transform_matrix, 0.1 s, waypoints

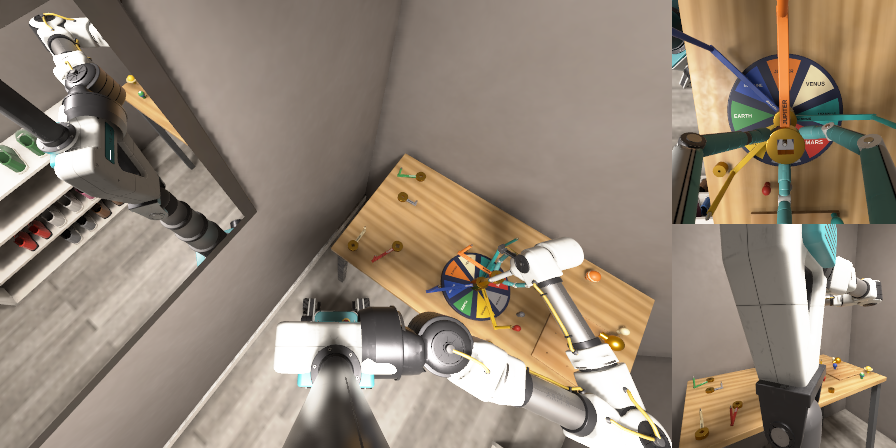R 224 -558 945, -1 1 -100, 37 -93 -1, 39, tips 0 -23 198, 23 13 199, -23 14 199. Base. Camera 34 -11 1929, 36 1 -93, 1 -100 -1
matrix: 0.928 0.372 -0.006 0.224 0.372 -0.928 0.006 -0.558 -0.004 -0.008 -1.000 0.945; gripper: 0.039; thumb: 0.000 -0.023 0.198; index: 0.023 0.013 0.199; middle: -0.023 0.014 0.199
base: 0.000 0.000 0.000

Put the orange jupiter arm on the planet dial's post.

matrix: 0.916 0.401 -0.004 0.224 0.401 -0.916 0.004 -0.557 -0.002 -0.006 -1.000 0.892; gripper: 0.024; thumb: 0.000 0.002 0.190; index: -0.015 -0.008 0.182; middle: 0.015 -0.006 0.183
